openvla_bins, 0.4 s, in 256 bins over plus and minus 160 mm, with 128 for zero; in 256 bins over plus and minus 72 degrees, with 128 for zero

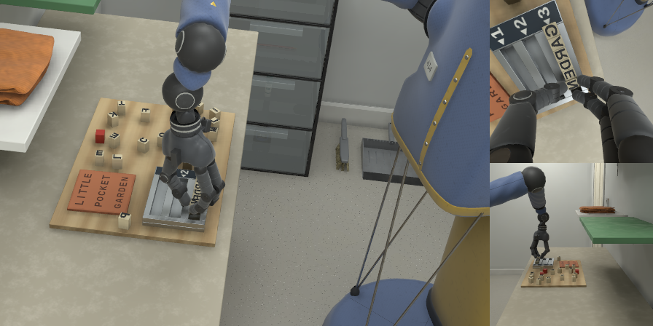R -107 77 1676, 3 80 60, 87 27 -41, 11, tips 0 -18 176, 15 19 178, -15 12 176. Base. Camera 1148, 9 -79 -61

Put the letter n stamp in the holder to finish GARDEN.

129 129 129 128 125 133 0 128 128 128 128 128 128 128 128 128 128 128 128
